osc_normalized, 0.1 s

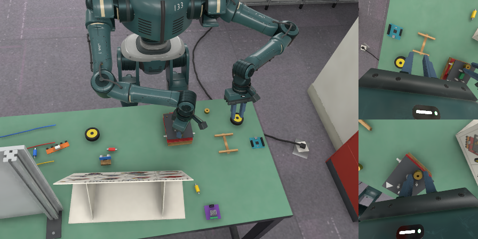R 453 47 84, 0 -1 -100, 83 -56 0, 28. L 443 271 156, 31 4 -95, 9 -100 -1, 25. Base. Camera 1108 -184 1194, -53 17 -83, 17 98 9

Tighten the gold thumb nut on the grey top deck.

[-0.001, 0.000, -0.004, 0.003, -0.001, 0.353, 0.49, 0.000, 0.000, 0.000, 0.000, 0.000, 0.000, 0.55, 0.000, 0.000, 0.000]
